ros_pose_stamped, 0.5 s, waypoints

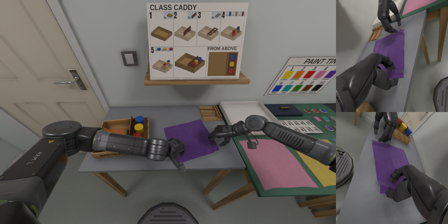R 431 -269 44, 0 0 -100, 35 94 0, 27, tips 15 25 124, 24 68 126, 6 68 125, -10 40 66, -22 40 59. L 359 -47 43, 0 0 -100, -71 71 0, 27, tips 15 -26 124, 23 -68 125, 6 -68 125, -10 -41 66, -22 -39 59. Base. Head 0 42. Camera 94 -2 612, 72 0 -70, 0 -100 0
right_pose: {position: {x: 0.4315, y: -0.2694, z: 0.0435}, orientation: {x: -0.177, y: -0.984, z: -0.001, w: 0.002}}
right_gripper: {position: 0.0274}
right_thumb: {thumb_x: 0.0149, thumb_y: 0.0255, thumb_z: 0.1243}
right_index: {index_x: 0.0236, index_y: 0.0679, index_z: 0.1257}
right_middle: {middle_x: 0.0065, middle_y: 0.0679, middle_z: 0.1252}
right_ring: {ring_x: -0.0098, ring_y: 0.0405, ring_z: 0.0657}
right_little: {little_x: -0.0217, little_y: 0.0395, little_z: 0.0592}
left_pose: {position: {x: 0.3588, y: -0.0466, z: 0.0431}, orientation: {x: -0.384, y: 0.923, z: 0.001, w: 0.001}}
left_gripper: {position: 0.0271}
left_thumb: {thumb_x: 0.0150, thumb_y: -0.0258, thumb_z: 0.1239}
left_index: {index_x: 0.0233, index_y: -0.0682, index_z: 0.1253}
left_middle: {middle_x: 0.0061, middle_y: -0.0677, middle_z: 0.1253}
left_ring: {ring_x: -0.0098, ring_y: -0.0407, ring_z: 0.0662}
left_little: {little_x: -0.0216, little_y: -0.0393, little_z: 0.0593}
base: {forward: 0.0000, left: 0.0000, turn_left: 0.000}
head: {pan: -0.001, tilt: 0.732}

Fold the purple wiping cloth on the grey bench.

right_pose: {position: {x: 0.4939, y: -0.2748, z: 0.0731}, orientation: {x: -0.407, y: -0.913, z: -0.010, w: 0.010}}
right_gripper: {position: 0.0275}
right_thumb: {thumb_x: 0.0148, thumb_y: 0.0256, thumb_z: 0.1243}
right_middle: {middle_x: 0.0063, middle_y: 0.0689, middle_z: 0.1253}
right_ring: {ring_x: -0.0098, ring_y: 0.0405, ring_z: 0.0659}
right_little: {little_x: -0.0215, little_y: 0.0395, little_z: 0.0592}
left_pose: {position: {x: 0.4123, y: -0.0079, z: 0.0722}, orientation: {x: -0.628, y: 0.778, z: -0.012, w: -0.010}}
left_gripper: {position: 0.0270}
left_thumb: {thumb_x: 0.0146, thumb_y: -0.0252, thumb_z: 0.1239}
left_index: {index_x: 0.0233, index_y: -0.0680, index_z: 0.1253}
left_middle: {middle_x: 0.0061, middle_y: -0.0676, middle_z: 0.1253}
left_ring: {ring_x: -0.0098, ring_y: -0.0407, ring_z: 0.0663}
left_little: {little_x: -0.0214, little_y: -0.0394, little_z: 0.0591}
